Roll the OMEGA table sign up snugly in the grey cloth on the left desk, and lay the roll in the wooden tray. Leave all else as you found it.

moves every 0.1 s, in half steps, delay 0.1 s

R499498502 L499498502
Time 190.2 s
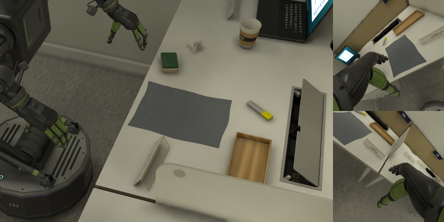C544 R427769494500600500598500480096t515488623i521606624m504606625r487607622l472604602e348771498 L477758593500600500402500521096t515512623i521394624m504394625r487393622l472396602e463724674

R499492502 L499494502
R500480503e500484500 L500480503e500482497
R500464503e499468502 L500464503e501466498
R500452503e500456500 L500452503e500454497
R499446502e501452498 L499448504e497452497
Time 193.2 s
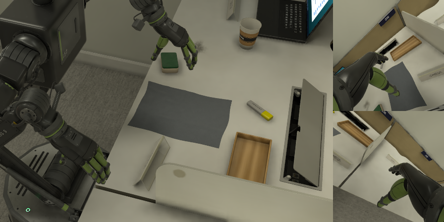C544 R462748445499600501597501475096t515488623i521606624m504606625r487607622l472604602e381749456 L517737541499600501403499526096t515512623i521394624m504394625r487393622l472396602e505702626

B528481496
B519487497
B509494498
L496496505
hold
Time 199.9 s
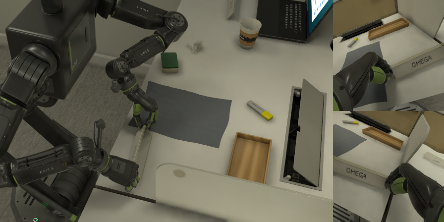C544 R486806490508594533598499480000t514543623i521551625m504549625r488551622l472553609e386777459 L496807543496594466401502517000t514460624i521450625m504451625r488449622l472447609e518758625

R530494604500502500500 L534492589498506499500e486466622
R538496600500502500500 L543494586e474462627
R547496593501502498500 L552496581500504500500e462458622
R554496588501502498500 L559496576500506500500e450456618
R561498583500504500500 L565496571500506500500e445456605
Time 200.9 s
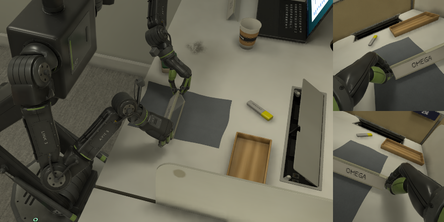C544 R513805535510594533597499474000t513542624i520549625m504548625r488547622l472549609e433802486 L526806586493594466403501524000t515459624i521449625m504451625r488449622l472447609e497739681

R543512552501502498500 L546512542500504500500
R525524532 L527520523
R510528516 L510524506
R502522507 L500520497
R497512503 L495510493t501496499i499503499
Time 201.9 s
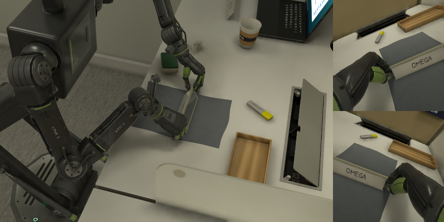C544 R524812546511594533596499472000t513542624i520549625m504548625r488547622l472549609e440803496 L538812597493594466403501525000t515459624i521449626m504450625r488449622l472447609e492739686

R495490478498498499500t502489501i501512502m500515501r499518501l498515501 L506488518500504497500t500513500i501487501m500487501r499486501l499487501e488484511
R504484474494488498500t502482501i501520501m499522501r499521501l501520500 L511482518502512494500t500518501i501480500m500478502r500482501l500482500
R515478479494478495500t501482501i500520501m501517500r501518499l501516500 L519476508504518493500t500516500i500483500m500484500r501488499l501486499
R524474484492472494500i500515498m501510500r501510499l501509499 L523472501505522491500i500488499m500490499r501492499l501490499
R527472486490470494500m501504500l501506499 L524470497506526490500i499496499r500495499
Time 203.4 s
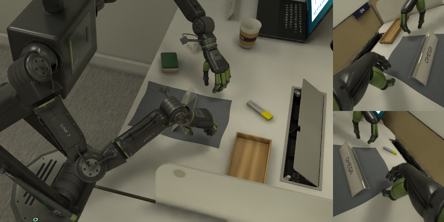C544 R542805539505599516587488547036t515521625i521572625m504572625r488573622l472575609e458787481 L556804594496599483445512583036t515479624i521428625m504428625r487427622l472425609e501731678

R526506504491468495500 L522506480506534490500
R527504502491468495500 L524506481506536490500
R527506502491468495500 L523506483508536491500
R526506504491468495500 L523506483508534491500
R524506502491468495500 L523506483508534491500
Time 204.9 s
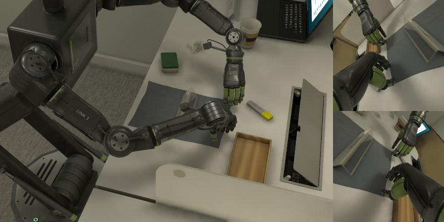C544 R558809541507600501540496591036t515521625i521572625m504572625r488573622l472575609e478771492 L571809584506600495511504599036t515479624i521428625m504428625r487427622l472425609e516742654

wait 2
R497498497 L497496497
L495496496
R497498497
R497498497
hold
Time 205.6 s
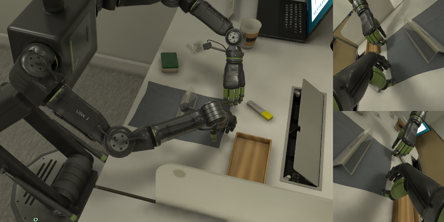C544 R558810541507600501541496591036t515521625i521572625m504572625r488573622l472575609e477771492 L571809584506600495510504599036t515479624i521428625m504428625r487427622l472425609e516742654

hold
R494512500 L493512499501502498500
R490526502 L490526497
R492528501 L490526497
R496520499500500497500 L494518498
R496510499 L496510499
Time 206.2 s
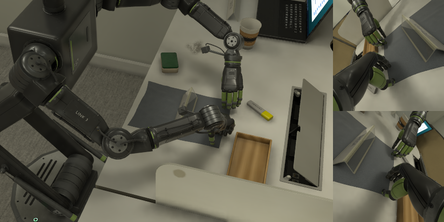C544 R557814541507600501541496591036t515521625i521572625m504572625r488573622l472575609e476773492 L569813584507600495511504599036t515479624i521428625m504428625r487427622l472425609e516744654

R497508497500500500500
Lt501499500
R498508499t501500500
Rt501505500i500495500m500495500r500495500l500495500 Lt501495501i500505500m500505500r500505500l500505500
R497506500t500505500 L498504496
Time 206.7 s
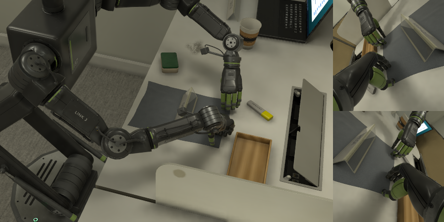C544 R557814541508600501541496591036t515521624i521572625m504572625r488573622l472575609e476773492 L569814584507600496511504599036t514479624i521428625m504428625r487427622l472425609e516745653

R500506503i500495500m500495500r500495500l500495500 L498504493t501495500i500505500m500505500r500505500l500505500
R500506506t501505500i500494500m500495500r500494500l500495500 L498506493t501492499i500505500m500505500r500505500l500505500
R500506506t501505500i500495500m500495500r500494500l500495500 L498506493t501492499i500505500m500505500r500505500l500505500
R500506506t501506500i500494500m500495500r500494500l500495500 L496506492i500505500m500505500r500505500l500505500
Rt501506500i500494500m500495500r500494500l500495500 L496504492t500494500i500506500m500505500r500505500l500505500
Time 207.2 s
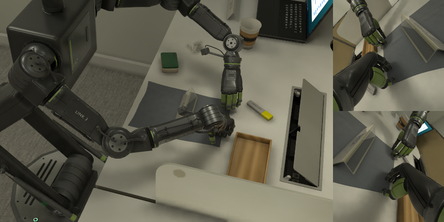C544 R558814542508600500541496591024t514524625i521564626m504564625r488564622l472567609e477773493 L569814583507600496511503599025t515476625i521436626m504436625r487435622l472433609e516745653

R500506503t501507500i500494500m500495500r500494500l500495500 L496504492i500505500m500505500r500505500l501505500
R500506506t501507500i500494500m500495500r500494500l500495500 L496504492t501494500i500506500m500505500r500505500l501505500
R500506506t501508500i500494500m500494500r500494500l500495500 L496504492t501493500i500506500m500505500r500505500l500505500
R500506506t501508500i500494500m500494500r500494500l500495500 L496506492t501492500i500506500m500505500r500505500l500505500
R500506506t501508499i500493499m500494499r500494500l501495500 L496506492t501492499i500506499m500505499r500505500l500505500
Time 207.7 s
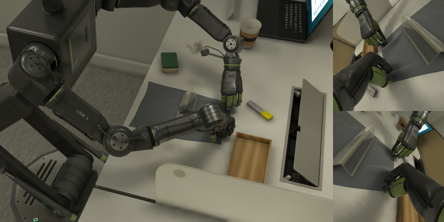C544 R558814543508600500541496591010t514531625i521555626m504556626r488555622l472559609e477773494 L569814581507600496511503599012t514471625i521444626m504443626r487443622l473441609e516745652

R500506506t501509499i500493498m500494499r500494499l501495500 L495506493t501491499i500507499m500506500r500505500l500505500
R499506504t501508499m500495500l500495500 L496506492t501491499m500505500r500505500l500505500
R500506503m500496500l500495500 Lm500505500r500506500l500505500
R499506502t501507499 Lt501492499
Rt501508500 L497506497t501491499
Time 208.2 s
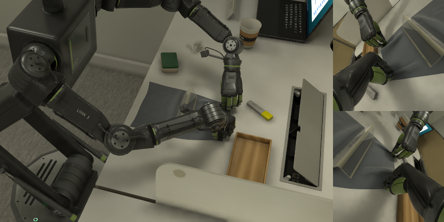C544 R559814545508600501541496591000t514538625i522548625m504548625r488547621l472551609e478772495 L569814579507600496511503599000t514465625i521451625m504451626r487451622l472449609e517745651

Rt501508499 Lt501490499
R498506499t501507498i499499500 L497506497t501492498m500502499
Rt502511496i499495498m500497498 Lt502487496i500505498m500504498
Rt502515495i499492497m500496498 Lt502484494i499508497m500505497
Rt502515495i499492497 Lm500505498
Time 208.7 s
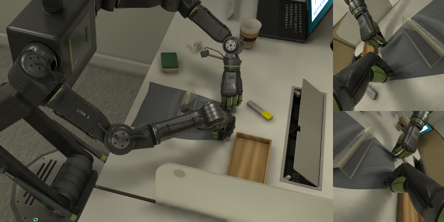C544 R559814545508600501541496591000t514541625i521550626m504548626r488547621l472549609e478772496 L569814579507600496511504599000t514463626i521450625m504451626r487454622l472451609e517745651

hold
Rm501496498
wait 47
R497498497t502511497i499494498m500498499r500502501l500501500
R497490497t502500499i500505500m500506499r499511502l499506501
R497488495t501485500i501518502m500519501r499521501l498517501
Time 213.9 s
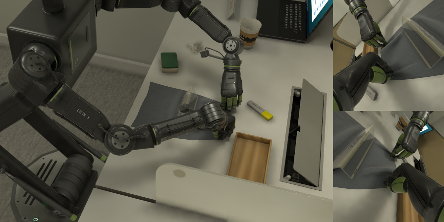C544 R559814545508600501540496591000t514542625i522550626m504549626r488548622l472550609e478772495 L569814579507600495511504599000t514464626i520451625m503453626r487454622l472451609e517745651

R496488492t501481499i501519500m500519500r500522500l499521500
R495490490498500499500t500482500i499517499m500516500l501518499
R495492493i499510498m500509499r501507499
R495492493l501505499
R494492492
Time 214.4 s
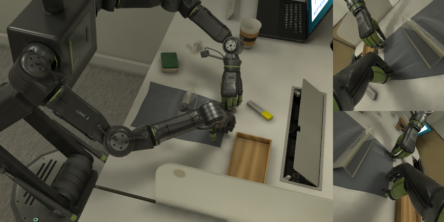C544 R558812543509600500540496591034t515522625i521571625m504571625r487572622l472573609e477772494 L569814579507600495511504599000t514464626i520451625m503453626r487454622l472451609e517745651

R495492490500500497500
R496494492
R496494492
R495494493
hold
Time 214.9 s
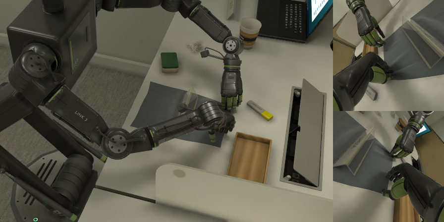C544 R557810541510599500540496591036t515522625i521572625m504573625r488572622l472575609e476773491 L569814579507600495511504599000t514464626i520451625m503453626r487454622l472451609e517745651

R497498497
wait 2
R503510503498500499500
R508522506
R508524506
R503518503
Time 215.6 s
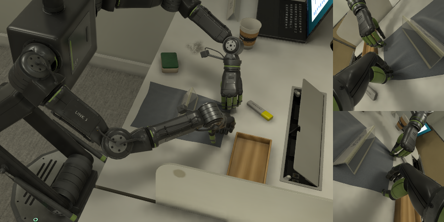C544 R558813541510599499540497591036t515522625i521572625m504573625r488572622l472575609e476773492 L569814579507600495511504599000t514464626i520451625m503453626r487454622l472451609e517745651

R498510499
Rt500500499
hold
hold
R499506502t500504500i500496500m500495500r500495500l500494500
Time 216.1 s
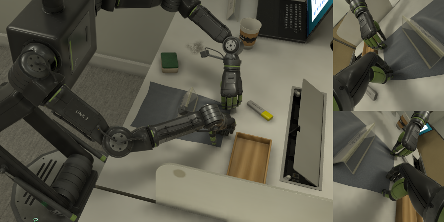C544 R559814542511599499540497591036t515521624i521572625m504573625r488572622l472575609e477773494 L569814579507600495511504599000t514463626i520451625m503453626r487454622l472451609e517745651

R500506503
R500506503i500496500m500495500r500495500l500494500
R500506506i500496500m500495500r500495500l500495500
R500506506t501504500i500496500m500495500r500495500l500495500
R500506506t501505500i500496500m500495500r500495500l501495500
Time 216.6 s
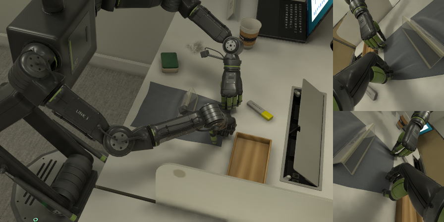C544 R559814543510599499541497591030t514522624i521568625m504566625r488566622l472568609e477773494 L569814579507600495511504599000t514464626i520451625m503453626r487454622l472451609e517745651

R500506506i500496500m500495500r500495500l501495500
R500506506t501506500i500496500m500495500r500495500l500496500
R499506504t501506500i500496500m500495500r500495500l500496500
R499506504t501507500i500495500m500495500r500495500l500496500
R500506506t502507500i500495500m500495500r500495500l500496500
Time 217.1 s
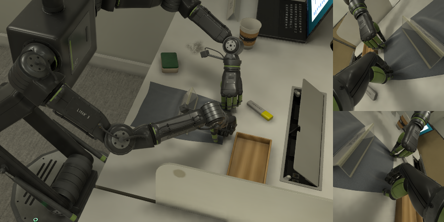C544 R560814544510599499540497591020t513525625i521561625m504558625r488558622l472560609e478772496 L569814579507600495511504599000t514464626i520451625m503453626r487454622l472451609e517745651

R500508506t502508500i500495500m500495500r500495500l500496500
R500508506t501508500i500495500m500495500r500495500l500496500
R500508506t501508500i500495500m500495500r500495500l500496500
Rt501509499i500495500m500495500r500495500l500495500
Rt502509499i500495499m500496500l500495500
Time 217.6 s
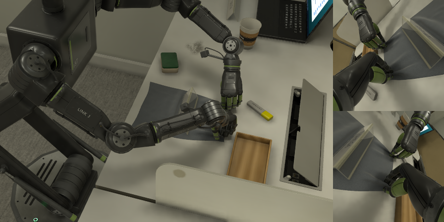C544 R561814546511599499540497591006t513531625i521554626m504551626r488550622l472554609e479772497 L569814579507600495511504599000t514464626i520451625m503453626r487454622l472451609e517745651

Rt502509499i500494499
Rt502508499
Rt502510499
Rt502508498i499498499m500498499
Rt502512496i499496498m500496498
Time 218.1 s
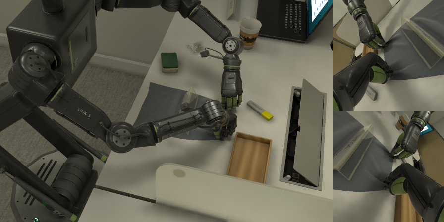C544 R561814546511599499540497591000t513535626i522550625m504549626r488547622l472549609e479772497 L569814579507600495511504599000t514464626i520451625m503453626r487454622l472451609e517745651

Rt503516494i499493497m501495497
Rt503516495
hold
hold
R489500501 L490498502500498500500
R476488503500498503500 L478486505500496500500
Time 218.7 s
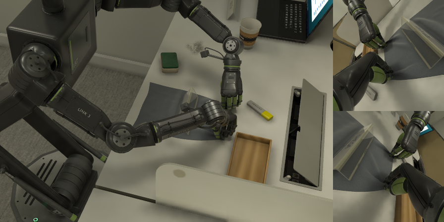C544 R561814546511599499540497591000t513537625i522549625m504549626r488547622l472549609e479772497 L569814579507600495511504599000t514464626i520451625m503453626r487454622l472451609e517745651

R466474506500496503500 L469470505500496500500e493470530
R459462508502496501500 L464458506501496498500
R458458506500496497500 L458452506500496494500
R457454508498496493500t502514496i499494498 L455450507499496492500
R454456511498498490500t502513496 L451452508498498487500
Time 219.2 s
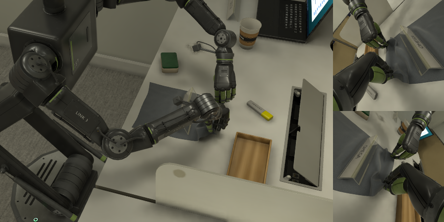C544 R553808548510599499538497593000t514537625i522550625m504550626r488547622l472549609e475774491 L561807581509600496508503600000t514463625i520451625m503453626r487454622l472451609e514738660

R450458510498500487500t502514496 L444456510496500486500
R443466512497500485500t502515495e472510465 L439464514497500485500
R437478512496500483500i498493497 L433474514496500483500
R437488512497500482500 L432488513496502483500
R436498514497500482500 L434502512497502482500
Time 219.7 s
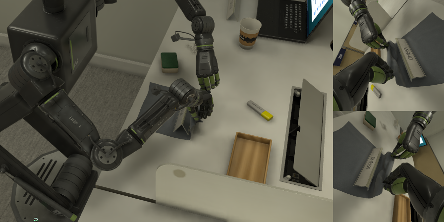C544 R539798551524597496537495593000t513537625i522550625m504549626r488547622l472549609e468777483 L546796584523597493507505600000t514463625i520451625m503453626r487454622l472451609e504731675

R439506514496500480500 L438514511496500480500e466500534
R444514510494500479500 L441520510494500479500
R454520508494498479500 L451522508495502478500
R465524507496498480500 L464528506497502479500
R478528505497500485500t503512496i500494498 L477528502497500485500
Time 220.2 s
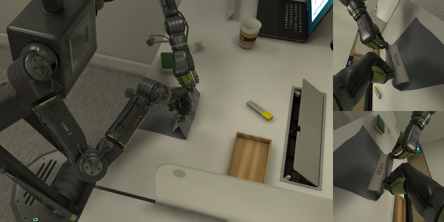C544 R524800554542590492535492593000t513537625i521550625m504550627r488547622l472549609e457785478 L531800588541590489509508599000t514463625i520451625m503453626r487454622l472451609e494733685

R486528501498500490500t502509498i500496499m500495498 L486526501498500490500
R490518499 L492518501
R496508499498500499500 Lt502484495
Rt502511497i500495498
Rt503512496i500494498
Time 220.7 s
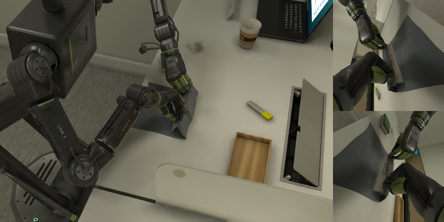C544 R521805555550586490534491593000t513537626i521550626m504549626r488547622l472549609e451789477 L528806588548587487510509599000t514463625i520451625m503453626r487454622l472451609e491738687

Rt503513496
Rt503514496i499493498m501495498
Rt503515495m501494497
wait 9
R495504496 L496498502
R492504494t502509497i499498499m500499499r499504500l499504501 L495498503t502489496i500502499m501498499r500495500l499496501
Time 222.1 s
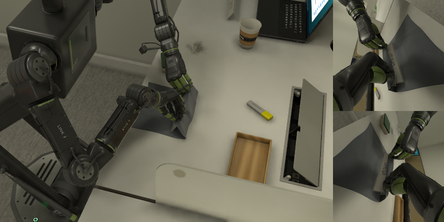C544 R521805555550586490534491593000t514537625i522550626m504549626r488547622l472549609e451789477 L528806589548587487510509599000t514463625i520451625m503453626r487454622l472451609e491738687

R491504492t502497499i499510501m499510500r499517502l498514502 L495498506t501502499i501489502m501491499r499487501l498487501
R491502492t501486499i499519500m500519499r499523500l499522501 L495498506t501514499i501480500m500481500r499478501l499479501
R491500492t501483500i500520500m500521500l501517500 L495498506t501518500i500481500m500477501r500479500l501480499
R492498494t500486500i500513499m500514499r501509499 L492498506t500514500i500486499m500485500r501486499
R492498494t500494500i500506500r501505500l502506499 L492498506m500492500l502494499
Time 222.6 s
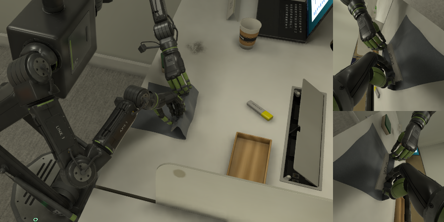C544 R519806554549586490534491593029t515525624i521569626m504569626r486569622l471570610e449789476 L527806591548587487510509599029t515476625i521432626m504431626r487431622l471429610e490738688

R492498494i500502500m500502500r501503500 L495498506t500501500m500498500
R492498494 L495498506m500499500l500499500
R488498495 L492498506
R479498498503500505500 L481496510502500504500
R466498500504500511500 L471496515504500511500
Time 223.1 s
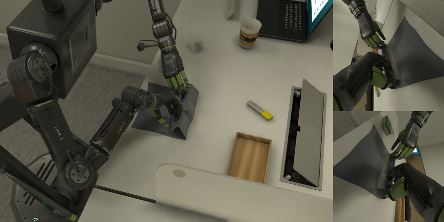C544 R517806553549587490535491593036t515521624i521572626m504573625r488573622l473575609e448789475 L525806593548587487510509599036t515479625i521427626m504428625r488427622l472425609e487737690

R456496502504500517500 L463496519504500517500
R451496503504500520500 L458496522504498520500
R445498509505500525500 L451498524505498525500
R441502513507500529500 L444500523505500531500
R442504519508498531500 L442502519506500534500
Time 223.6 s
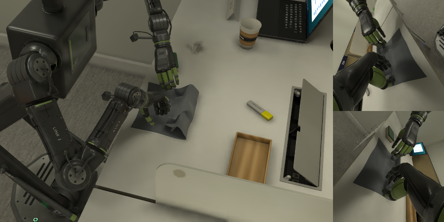C544 R503806554532595494536494593036t515521624i521572626m504573625r488573622l473575609e446789473 L514806599531595491508507599036t515479625i521427626m504428625r488427622l472425609e481735694

R446504520508498531500 L446504514507498532500
R459504515505498525500 L460504510505498525500
R472502508504500517500 L474502506504500517500
R486500504 L487500502502500510500
R494500500500500503500
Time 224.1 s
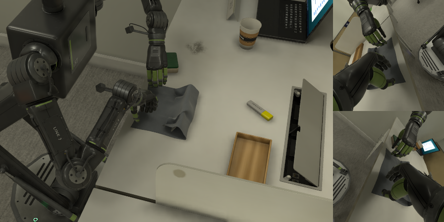C544 R491807559511599500536496593036t515521624i521572626m504573625r488573622l473575609e446790475 L502807603509600496506504600036t515479625i521427626m504428625r488427622l472425609e478734695

R498500499 L498498499
hold
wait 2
L500500497
hold
hold
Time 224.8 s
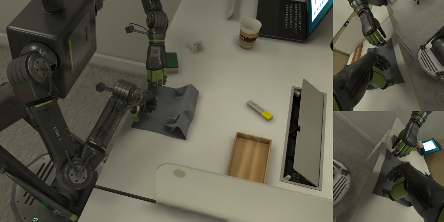C544 R491807559510599500536497593036t515521624i521572626m504573625r488573622l473575609e446790476 L502807603508600496506504600036t515479625i521427626m504428625r488427622l472425609e478734695

hold
R498510499 L500510497
R497522497 L500522497
R497528497503500500500 L498528496
R500530497 L498528496500502500500
R500524497 L498524499e518498491
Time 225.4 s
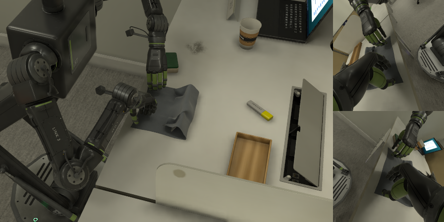C544 R491811559510600500536496593036t515521624i521572626m504573625r488573622l473575609e444791475 L502811603508600496506504600036t515479625i521427626m504428625r488427622l472425609e480735694

R498516499 L498516499e510498495
hold
R500510497
hold
Rt502500501
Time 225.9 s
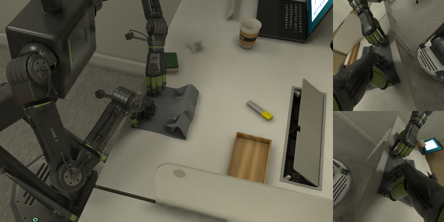C544 R491814559510599500536496593036t514521624i521572626m504573625r488573622l473575609e442792475 L501814603508600496507503600036t515479624i521427626m504428625r488427622l472425609e482735693

Rt502505501i500494500m500495500r500494500l500496500 L501508498500500500500t500495500i500506500m500505500r500505500l500505500
R502508501 L501508496
R503506503t501505500i500493500m500495500r500494500l500496500 L500506494t500495500i500506500m500505500r500505500l500505500
R503508505t501508500i500493500m500495500r500494500l500495500 L501508493t500494500i500506500m500505500r500505500l500505500
R503508505t501508499i500494500m500495500r500494500 L499508492i500506500m500505500r500505500l500505500
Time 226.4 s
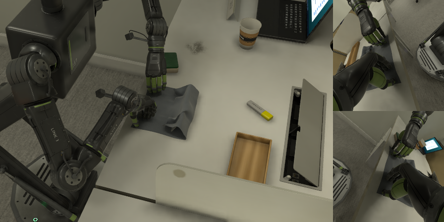C544 R491814559510599500536496593029t514522625i521566626m504567625r488567622l473570609e443792476 L501814602508600497506502600031t515479625i521434626m504433625r488432622l472431609e483735693

R503508505t501508500i500493500m500495500r500494500l500495500 L499508492t500492500i500506500m500505500r500505500l500506500
R505508504t502509500i500493500m500495500r500494500l500495500 L499508492t501491499i500506500m500505500r500505500l501506500
R505508504i500493500m500495500r500494500l500494500 L499508492t501489499i500506500m500505500r500505500l501506500
R503508505t502510499i500493499m500494500r500494500l500494500 L501508490t501488499i500507500m500505500r500505500l500506500
R503508505t502511499i500493499m500494500r500494500l500494500 L499508492i500507500m500505500r500505500l500506500
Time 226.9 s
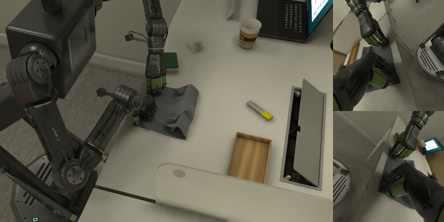C544 R492814561510599500536496593014t513528626i521555626m504559626r488557622l472562610e444793477 L501814600508600497506502600019t514476625i521443626m504441625r488441622l473440609e484735692

R503508505t502511499i500494499m500494500r500494499l500494500 L501508493t501491499i500507499m500505500r500505500l500506500
R502508504t502509499i500494499m500494500r500494499l500494500 L501508493t502491499i500507498m500506500r500505500l500506500
R502508504t502510499m500494500r500495500l500494500 L501508493t502491499m500506499r500505500l500506500
R503506505t502509499m500494499l500494500 L499508492t502491499m500506499r500506500
R503508505t502510499 L499508492t501491499m500505500r500506500
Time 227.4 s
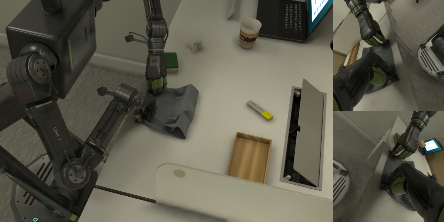C544 R492814562510599500536496593000t513536626i522549625m504550626r488548622l472552610e445793478 L501814599508600497507502600004t514470625i521453624m504450625r487448622l472449610e486735691

Rt502508498m500498499 Lt501491499
Rt503512496i499496498m500497498 Lt502491499
Rt503517495i499493498m501495498 Lt502491499
Lt502490499i500497501
Lt502490499
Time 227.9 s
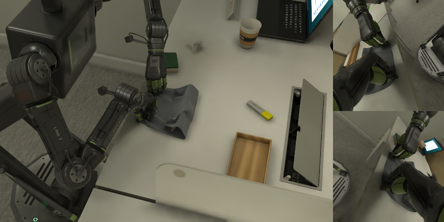C544 R492814563511599500536496593000t513537626i522549625m504550626r488547622l472549610e445793479 L501814598508600497507503600000t513466626i521453625m504453626r488453622l472451610e487736690

Lt502489499
Rt503516495 Lt502488498
Lt502490497i499502499
Lt503486496i499505499m501504498
Lt503483494i499506498m501505497
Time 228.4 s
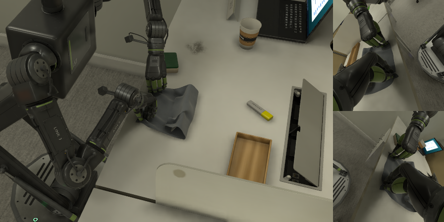C544 R492814563511599500536496593000t513538626i522549625m504550627r488547622l472549610e445793479 L501814598508600497507503600000t513463626i521450625m503452626r488453622l472451610e486736690

hold
hold
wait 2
R511494496502500504500 L510494495500500503500
R524480494502500507500 L522482493500500506500
R532466493502502507500 L531468492500500506500
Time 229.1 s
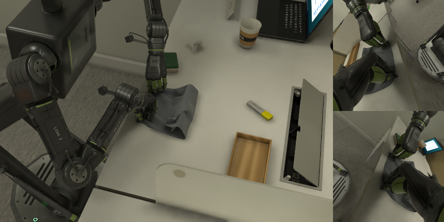C544 R493814563509600501536496593000t513538626i522549625m504550627r488547622l472549610e446793479 L502814598507600497506502600000t513463626i521451625m504452626r488453622l472451610e487735690

R531456492500502506500 L533458492502500504500
R535452490500500506500 L535452490502500504500
R537450490502500507500 L537450490500500506500
R544450488502500507500 L543450489502500507500
R550452487502500507500 L547454488502500507500
